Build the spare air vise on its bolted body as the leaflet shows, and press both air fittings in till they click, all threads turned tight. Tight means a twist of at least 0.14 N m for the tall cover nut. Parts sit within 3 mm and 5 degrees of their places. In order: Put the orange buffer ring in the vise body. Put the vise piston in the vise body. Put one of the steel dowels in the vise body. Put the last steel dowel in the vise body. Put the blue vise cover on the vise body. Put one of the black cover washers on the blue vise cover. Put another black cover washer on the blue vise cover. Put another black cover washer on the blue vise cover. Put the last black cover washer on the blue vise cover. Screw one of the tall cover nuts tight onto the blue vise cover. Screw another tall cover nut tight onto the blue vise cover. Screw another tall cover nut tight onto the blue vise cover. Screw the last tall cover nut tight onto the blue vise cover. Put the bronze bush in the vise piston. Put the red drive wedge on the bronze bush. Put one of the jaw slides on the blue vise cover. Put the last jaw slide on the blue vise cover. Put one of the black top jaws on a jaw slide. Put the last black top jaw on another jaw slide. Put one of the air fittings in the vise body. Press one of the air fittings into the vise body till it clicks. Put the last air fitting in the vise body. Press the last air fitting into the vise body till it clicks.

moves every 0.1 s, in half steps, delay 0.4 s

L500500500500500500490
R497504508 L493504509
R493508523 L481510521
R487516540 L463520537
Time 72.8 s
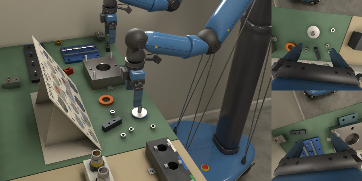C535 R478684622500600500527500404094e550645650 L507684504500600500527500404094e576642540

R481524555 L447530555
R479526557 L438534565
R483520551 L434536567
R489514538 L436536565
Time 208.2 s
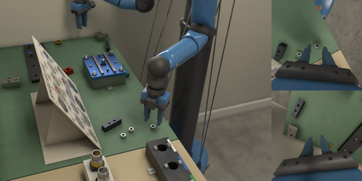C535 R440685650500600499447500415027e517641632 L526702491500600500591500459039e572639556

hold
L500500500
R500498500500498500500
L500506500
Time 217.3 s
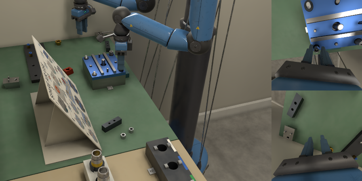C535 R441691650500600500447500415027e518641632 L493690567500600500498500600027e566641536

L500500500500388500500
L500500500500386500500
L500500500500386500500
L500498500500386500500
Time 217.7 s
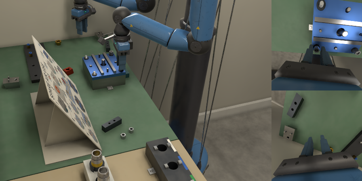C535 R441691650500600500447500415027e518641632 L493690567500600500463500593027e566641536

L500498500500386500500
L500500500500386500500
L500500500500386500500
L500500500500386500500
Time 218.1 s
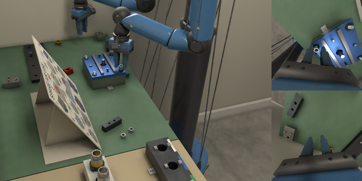C535 R441691650500600500447500415027e518641632 L493691567500600500405500531027e566641536

L500500500500388500500
L500500500500388500500
L500500500500386500500
L500500500500386500500
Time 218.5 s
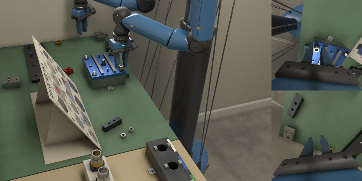C535 R441691650500600500447500415027e518641632 L493690567500600500415500447027e566641536

L500500500500386500500
L500498500500386500500
L500498500500388500500
L500500500500388500500
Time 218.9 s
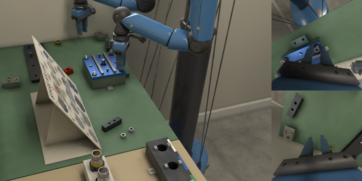C535 R441691650500600500447500415027e518641632 L493691567500600500486500401027e566641536

L502500500500386500500
L502500500500386500500
L500500500500386502500
L500500500500386502500
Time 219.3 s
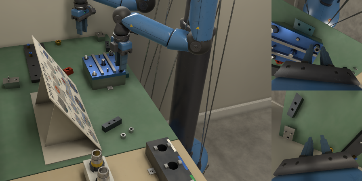C535 R441691650500600500447500415027e518641632 L493690567500600500566500425027e566641536

L500500500502386500500
L500500500502414500480
L500498500500460500500
hold
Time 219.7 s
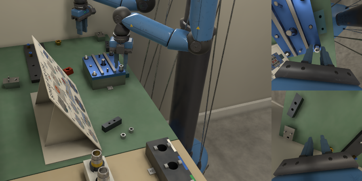C535 R441691650500600500447500415027e518641632 L493691567500600500600500503027e566641536

hold
L498500500
hold
L498500500500526500500
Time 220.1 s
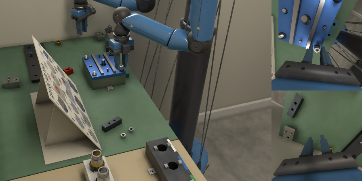C535 R441691650500600500447500415027e518641632 L493690567500600500586500551019e566641536

L498500500500572500500
L498500500500604502500
L498500500500612502500
L498500500500614500500
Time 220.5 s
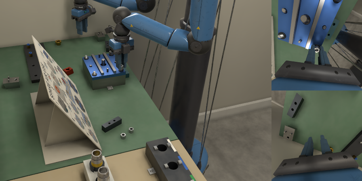C535 R441691650500600500447500415027e518641632 L493690567500600500587500549016e566641536

L498500500500614500500
L498500500500614502500
L498500500500614500500
L498500500500614500500
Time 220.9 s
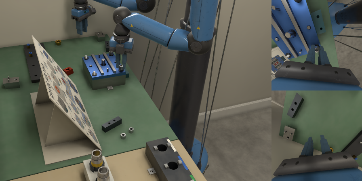C535 R441691650500600500447500415027e518641632 L493690568500600500597500475016e566641536

L498500500500614502500
L498500500500614502500
L498500500500614500500
L498500500500614500500
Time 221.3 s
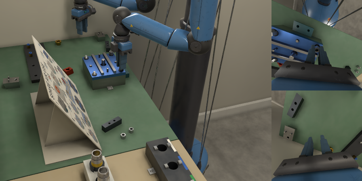C535 R441691650500600500447500415027e518641632 L493691567500600500543500410016e566641536

L498500500500614500500
L498500500500614500500
L498500500500612502500
L498500500500612502500
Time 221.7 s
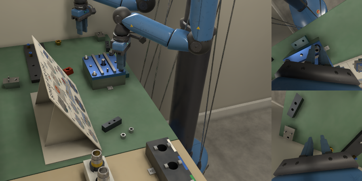C535 R441691650500600500447500415027e518641632 L493691567500600500458500409016e566641536

L498500500500614500500
L498500500500614500500
L498500500500614500500
L498500500500614500500
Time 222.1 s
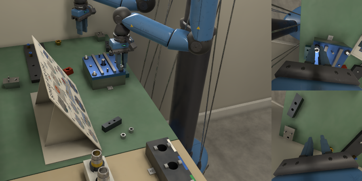C535 R441691650500600500447500415027e518641632 L493691567500600500404500474016e566641536

L498500500500614500500
L498500500500614500500
L498500500500614500500
L498500500500588500500
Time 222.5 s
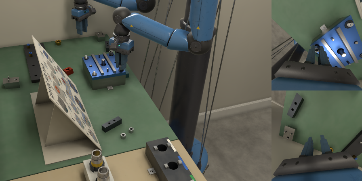C535 R441691650500600500447500415027e518641632 L493691567500600500418500557016e566641536

L498500500500540500500
hold
hold
L498500500500500500511
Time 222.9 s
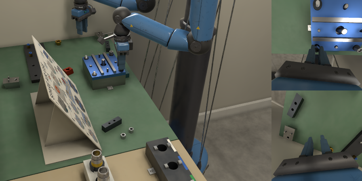C535 R441691650500600500447500415027e518641632 L493691567500600500489500599016e566641536

hold
hold
hold
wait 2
L502500500500492500500
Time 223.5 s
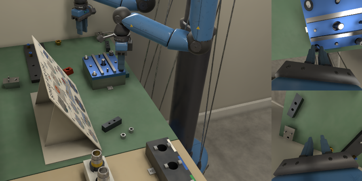C535 R441691650500600500447500415027e518641632 L493691567500600500499500600016e566641536

L502500500500452500500
L502500500500408500500
L500500500500390500500
L500500500500386502500
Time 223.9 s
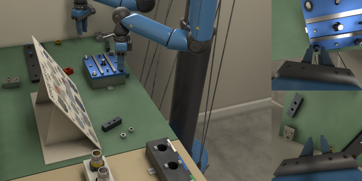C535 R441691650500600500447500415027e518641632 L493691568500600500499500600027e566641537

L500498500500386502500
L500498500500386500500
L500500500500386500500
L500500500500388500500
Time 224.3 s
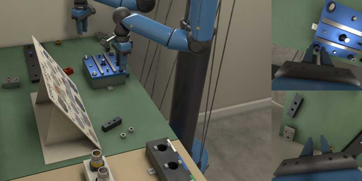C535 R441691650500600500447500415027e518641632 L493691567500600500444500583027e566641536

L500500500502388500500
L500500500502386500500
L500500500500386500500
L500500500500386500500
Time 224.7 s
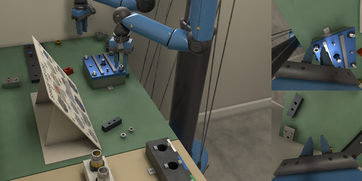C535 R441691650500600500447500415027e518641632 L493691567500600500400500510027e566641536

L500500500500386500500
L500500500500386500500
L500498500500388500500
L500498500502388500500
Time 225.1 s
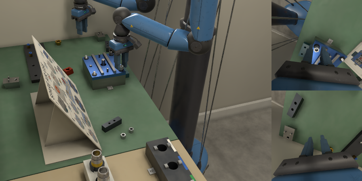C535 R441691650500600500447500415027e518641632 L493691567500600500428500430027e566641536

L500500500502386500500
L502500500500386500500
L500500500500386500500
L500500500500386500500
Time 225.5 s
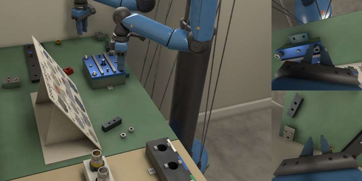C535 R441691650500600500447500415027e518641632 L493691567500600500507500400027e566641536

L500500500500388500500
L500498500500388500500
L500498500500386500500
L500500500500394500480
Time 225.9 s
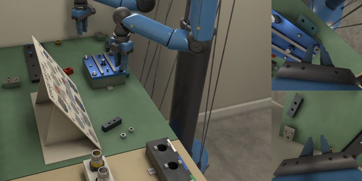C535 R441691650500600500447500415027e518641632 L493691567500600500581500442027e566641536

L500500500500436500500
L500500500500478500500
hold
hold
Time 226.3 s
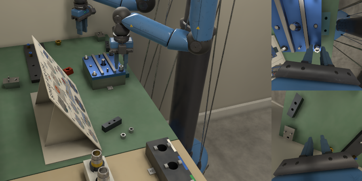C535 R441691650500600500447500415027e518641632 L493691567500600500597500525027e566641536

hold
L498500500500508502500
L498500500500548502500
L498500500500592500500
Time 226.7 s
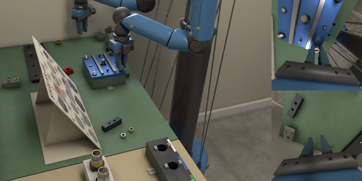C535 R441691650500600500447500415027e518641632 L493691568500600500586500552016e566641537

L498500500500610500500
L498500500500614502500
L498500500500616502500
L498500500500616500500
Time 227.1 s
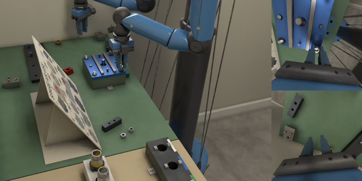C535 R441691650500600500447500415027e518641632 L493691568500600500596500528016e566641536

L498500500500614500500
L498500500500614500500
L498500500500614500500
L498500500500614500500
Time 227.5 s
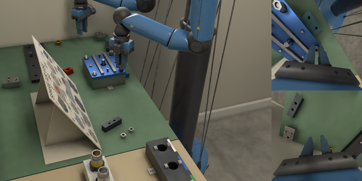C535 R441691650500600500447500415027e518641632 L493691568500600500583500445016e566641536

L498500500500614500500
L498500500500614500500
L498500500500614500500
L498500500500614500500
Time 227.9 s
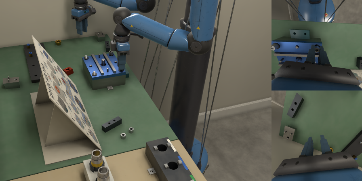C535 R441691650500600500447500415027e518641632 L493691567500600500511500401016e566641536

L498500500500614500500
L498500500500614500500
L498500500500614500500
L498500500500614500500
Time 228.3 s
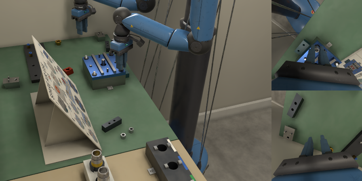C535 R441691650500600500447500415027e518641632 L493691567500600500431500427016e566641536

L498500500500614500500
L498500500500614500500
L498500500500614500500
L498500500500614500500
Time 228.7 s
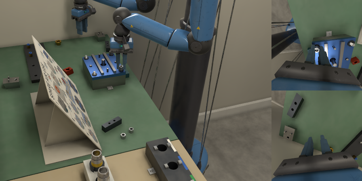C535 R441691650500600500447500415027e518641632 L493691567500600500400500506016e566641536

L498500500500614500500
L498500500500606500500
L498500500500564500500
L498500500500522500500
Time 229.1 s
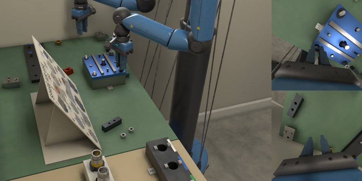C535 R441691650500600500447500415027e518641632 L493691567500600500441500581016e566641536

hold
hold
L498500500500498500511
hold
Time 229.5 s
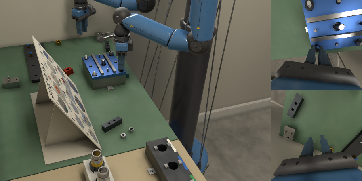C535 R441691650500600500447500415027e518641632 L493691567500600500498500600016e566641536

hold
hold
L500500500500492500500
L502498500500452500500
L502498500500408500500
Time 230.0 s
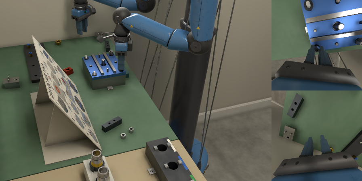C535 R441691650500600500447500415027e518641632 L493691567500600500499500600026e566641536

L502500500500390500500
L500500500500386500500
L500500500500386500500
L500500500500386500500
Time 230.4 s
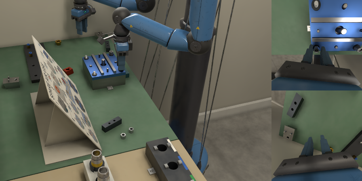C535 R441691650500600500447500415027e518641632 L493691567500600500473500596027e566641536

L500500500500386500500
L500500500500388500500
L500500500500388500500
L500500500500386500500
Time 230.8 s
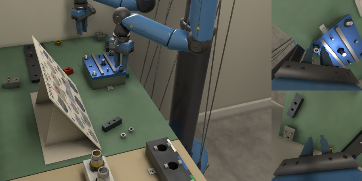C535 R441691650500600500447500415027e518641632 L493691567500600500409500541027e566641536

L500500500500386500500
L500498500500386500500
L500498500500386500500
L500500500500388500500
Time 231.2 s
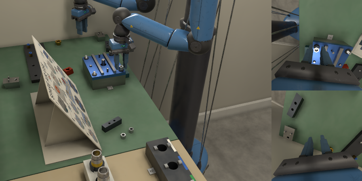C535 R441691650500600500447500415027e518641632 L493691567500600500410500457027e566641536

L502500500500388500500
L500500500500386500500
L500500500502386500500
L500500500502386500500
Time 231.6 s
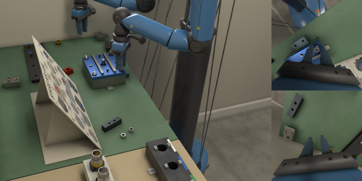C535 R441691650500600500447500415027e518641632 L493691567500600500475500403027e566641536

L500500500500386500500
L500498500500386500500
L500498502500388500500
L500500500500388500500
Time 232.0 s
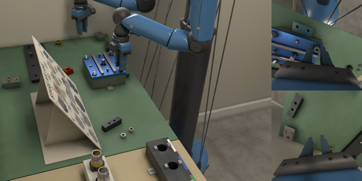C535 R441691650500600500447500415027e518641632 L493691567500600500558500419027e566641536

L500500500500386500500
L502500500500394500480
L502500500500436500500
L500500500500478500500
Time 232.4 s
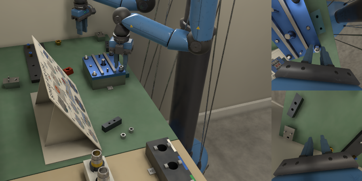C535 R441691650500600500447500415027e518641632 L493691568500600500600500492027e566641536

hold
hold
hold
L498500500500508500500
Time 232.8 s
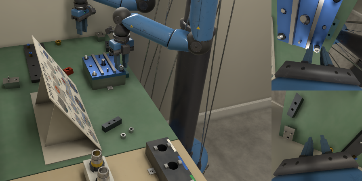C535 R441691650500600500447500415027e518641632 L493691567500600500586500551027e566641536

L498500500500548500500
L498500500500592502500
L498500500500612500500
L498500500500614500500
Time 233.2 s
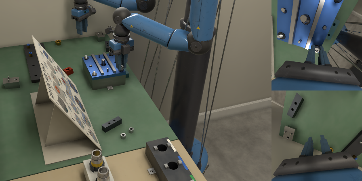C535 R441691650500600500447500415027e518641632 L493691568500600500586500551016e566641536

L498500500500614502500
L498500500500614502500
L498500500500614500500
L498500500500614500500
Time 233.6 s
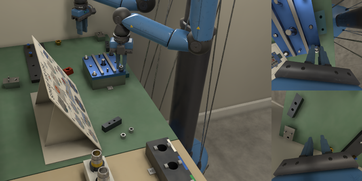C535 R441691650500600500447500415027e518641632 L493691568500600500599500485016e566641536

L498500500500614500500
L498500500500614500500
L498500500500614500500
L498500500500614500500
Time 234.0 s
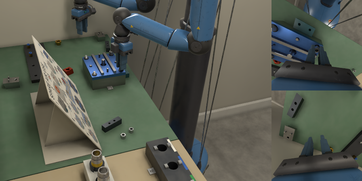C535 R441691650500600500447500415027e518641632 L494691568500600500552500415016e566641536

L498500500500612500500
L498500500500612500500
L498500500500614500500
L498500500500614500500
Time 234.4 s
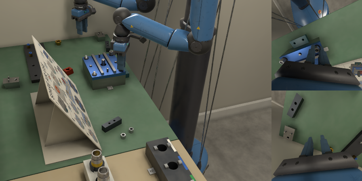C535 R441691650500600500447500415027e518641632 L494691567500600500468500405016e566641536

L498500500500614500500
L498500502500614500500
L498500502500614500500
L498500502500614500500
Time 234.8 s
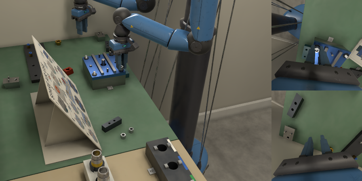C535 R441691650500600500447500415027e518641632 L493691567500600500407500464016e566641536

L498500502500614500500
L498500500500612500500
L498500500500612500500
L500500500500606500500
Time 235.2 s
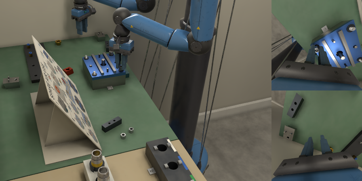C535 R441691649500600500447500415027e518641632 L493691567500600500412500548016e566641536

L500500500500566500500
L500498500500522500500
hold
hold
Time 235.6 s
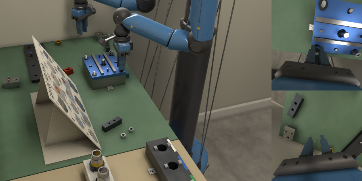C535 R441691650500600500447500415027e518641632 L493691567500600500479500598016e566641536

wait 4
L498496500500500500511
hold
hold
hold
L502500500
hold
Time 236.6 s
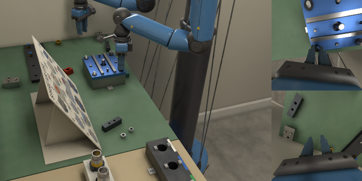C535 R441691650500600500447500415027e518641632 L493691567500600500498500600016e567641536

L500500500500474500500
L500500500500428500500
L500500500500398500500
L500500500500388500500
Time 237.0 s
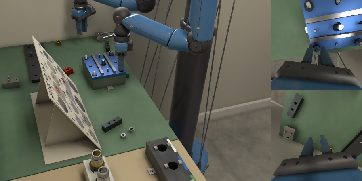C535 R441691650500600500447500415027e518641632 L493691567500600500498500600027e566641536

L500500500500386500500
L500500500500386500500
L500500500500386500500
L500500500500386500500
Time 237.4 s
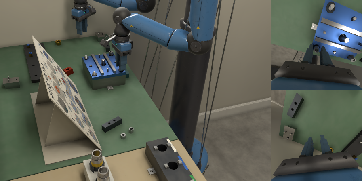C535 R441691650500600500447500415027e518641632 L493691567500600500444500583027e566641536

L502500500502386500500
L502498500502388500500
L500498500500388500500
L500500500500386500500
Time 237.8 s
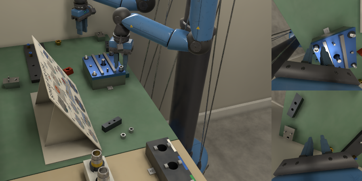C535 R441691650500600500447500415027e518641632 L493691567500600500400500510027e566641536

L500500500500386500500
L500500500500386500500
L500500500500386500500
L500500500500388500500
